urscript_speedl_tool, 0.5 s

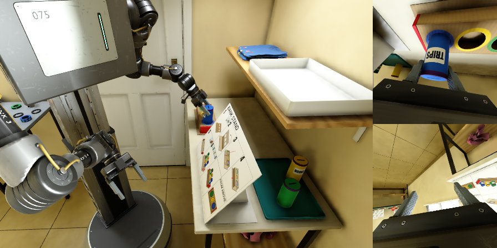R -207 605 455, 60 64 -49, 64 0 77, 91. L 123 575 950, 62 76 -19, 30 0 95, 55. Base. Camera 700, -1 57 82, 100 1 0

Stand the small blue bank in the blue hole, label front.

speedl(in_tool([0.000, 0.000, 0.000, 0.00, 0.00, 0.00]), a=5) # right
rq_move(44) # right
speedl(in_tool([0.034, 0.000, 0.040, -0.01, 0.01, 0.01]), a=5) # left
rq_move(133) # left
set_base([0.000, 0.000, 0.000])
